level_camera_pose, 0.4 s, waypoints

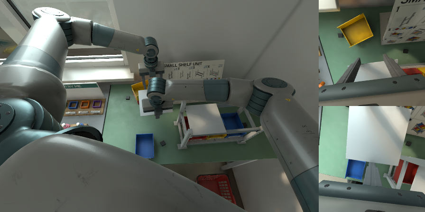R -11 640 333, -2 99 11, 99 0 15, 0. L -40 634 527, 1 100 -3, 99 0 15, 80. Base. Head 27 58. Camera 865, 0 85 53, 100 0 0
R497660333498599511599500515000 L490658382501600497599500515080 B500500500 E500500

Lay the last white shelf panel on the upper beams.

R499635335498599514599500515000 L493635379501600493599500515080
